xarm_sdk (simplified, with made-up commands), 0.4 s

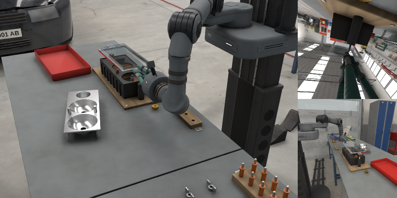R 477 -34 137, 1 -100 -2, 54 3 -84, 15. Base. Camera 946 1074 667, -37 -80 -48, -91 42 0
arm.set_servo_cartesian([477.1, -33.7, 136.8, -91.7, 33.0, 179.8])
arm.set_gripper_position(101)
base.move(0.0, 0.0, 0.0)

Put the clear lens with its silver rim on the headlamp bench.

arm.set_servo_cartesian([476.2, 14.6, 148.6, -88.4, 32.5, 190.5])
arm.set_gripper_position(0)
base.move(0.0, -0.1, 0.0)
